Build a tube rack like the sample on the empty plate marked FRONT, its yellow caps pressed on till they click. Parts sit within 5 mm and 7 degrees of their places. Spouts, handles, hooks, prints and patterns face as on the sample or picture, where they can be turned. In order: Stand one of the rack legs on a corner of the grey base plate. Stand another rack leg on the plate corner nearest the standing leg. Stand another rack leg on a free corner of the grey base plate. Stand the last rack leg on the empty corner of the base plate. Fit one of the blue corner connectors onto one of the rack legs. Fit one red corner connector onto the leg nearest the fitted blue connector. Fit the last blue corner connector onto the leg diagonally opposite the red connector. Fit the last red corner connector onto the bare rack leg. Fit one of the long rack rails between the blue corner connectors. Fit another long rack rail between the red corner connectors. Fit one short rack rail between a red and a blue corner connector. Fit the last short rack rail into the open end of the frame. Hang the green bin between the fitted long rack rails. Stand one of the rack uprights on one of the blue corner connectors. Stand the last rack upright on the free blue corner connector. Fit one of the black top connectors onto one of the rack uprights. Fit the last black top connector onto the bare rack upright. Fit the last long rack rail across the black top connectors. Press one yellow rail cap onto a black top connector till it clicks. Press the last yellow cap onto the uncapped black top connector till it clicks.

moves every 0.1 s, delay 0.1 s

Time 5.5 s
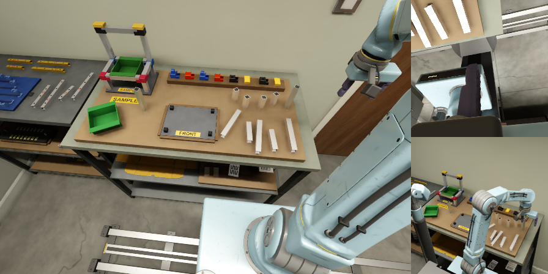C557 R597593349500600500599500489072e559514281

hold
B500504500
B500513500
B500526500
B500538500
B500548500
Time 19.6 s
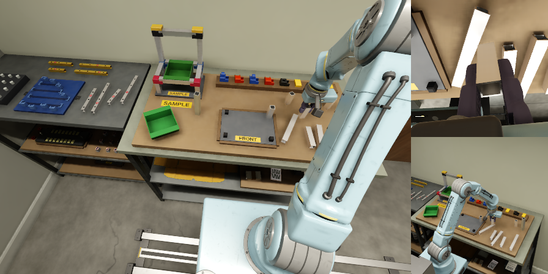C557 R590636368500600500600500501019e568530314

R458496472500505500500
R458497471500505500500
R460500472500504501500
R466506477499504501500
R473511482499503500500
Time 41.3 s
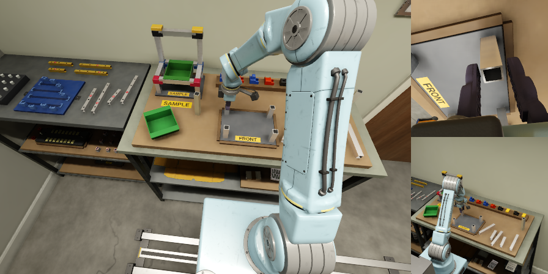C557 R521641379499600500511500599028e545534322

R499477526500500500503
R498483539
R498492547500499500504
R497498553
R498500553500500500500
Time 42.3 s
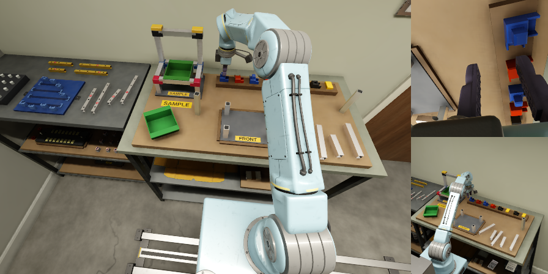C557 R519634422499600499510501599036e540561345

R499513512
R500507504
hold
hold
hold
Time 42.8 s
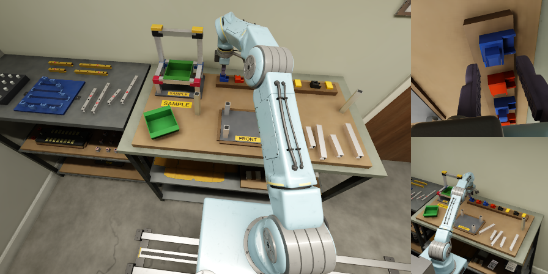C557 R519639428499600500510501600036e538572350

R500505500
R500511500
R500517500
R500520501
R500518502
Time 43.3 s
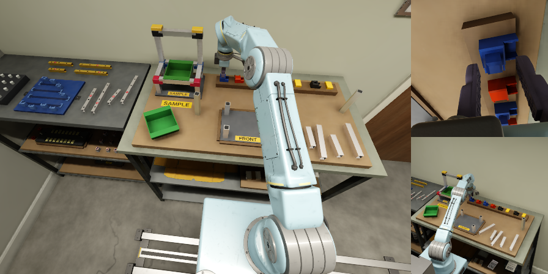C557 R519643428499600500510500600036e539573351

R500513502
R500506501
hold
hold
R500500500500500500482
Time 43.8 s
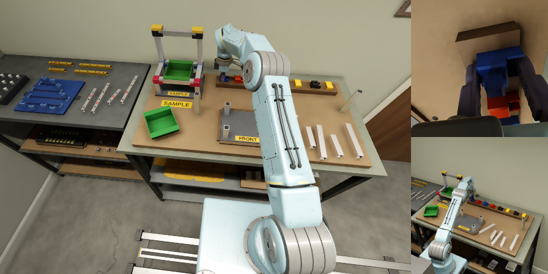C557 R519649429499600500510500599036e539577352

hold
hold
hold
hold
hold
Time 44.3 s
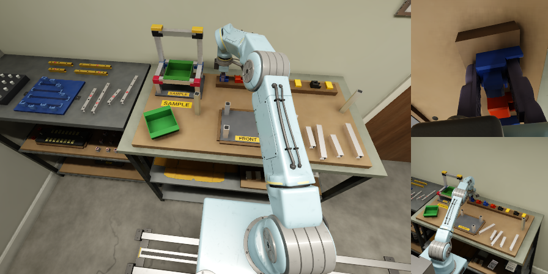C557 R519649429499600500510500599026e539577352

R500498500500500500490
R500495500
R500489500
R500482500
R500478498500504500500
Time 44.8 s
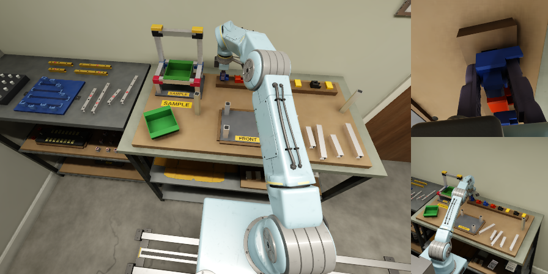C557 R519646429499600500510500599026e538576352

R500476496500512500500
R500477493500517500500
R500480490500518499500
R500483486500518499500
R500485484500518500500
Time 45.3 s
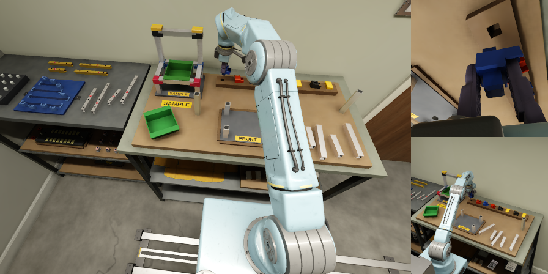C557 R519634425500600500535500594026e538567348

R500486482500518500500
R499487480500518500500
R499489478500517500500
R500491477499518500500
R500492476499518500500
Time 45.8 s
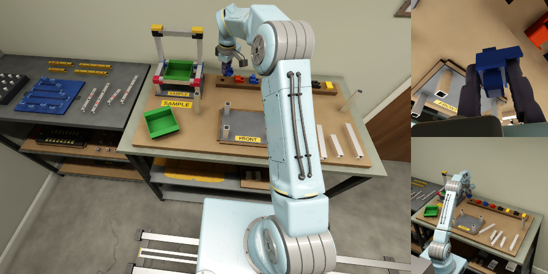C557 R519627414500600500565500576026e538552339

R500492475500518500500
R499493474500518500500
R499494474500518500500
R500495475500517500500
R500495476500517500500
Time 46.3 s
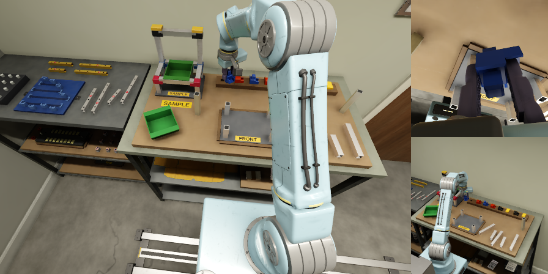C557 R519623401500600500587500549026e536540328

R499498476499518500500
R499500477499518500500
R500502479500518500500
R500505480500518500500
R500510483500517500500
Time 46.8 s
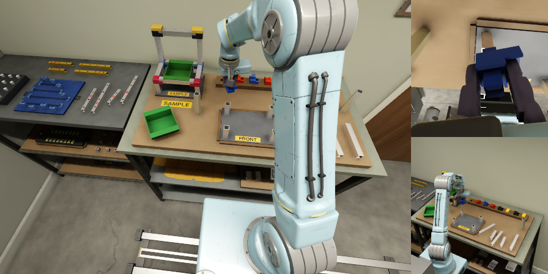C557 R519623388500600500599500516026e534532318

R500515487500517500500
R500516491500515500500
R500514495499510500500
R500509498499505500500
hold
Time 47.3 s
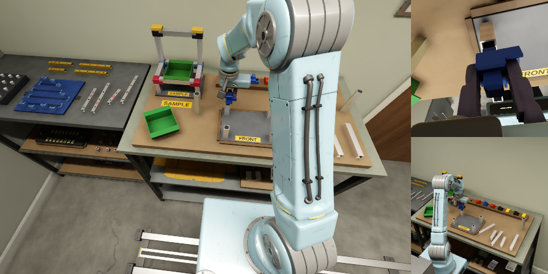C557 R519630383500600499600500490026e532531316

hold
hold
R500505501501500500500
R499511501
R499515500
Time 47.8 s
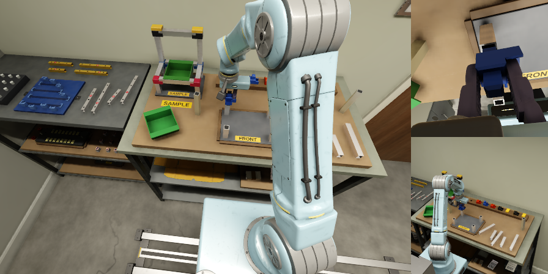C557 R519632383500600500599500490026e532532317

R500516500
R500518500
R500518500
R500514499
hold
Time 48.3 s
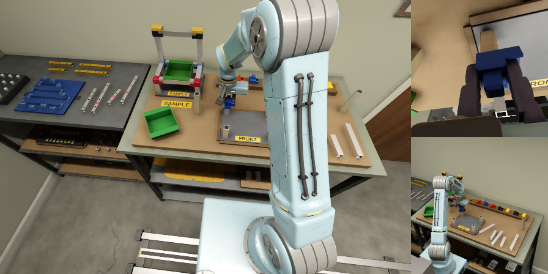C557 R518637383500600501599500489026e530534320

hold
R500506500
R500502500500500500510
R500501500500500500509
hold
hold
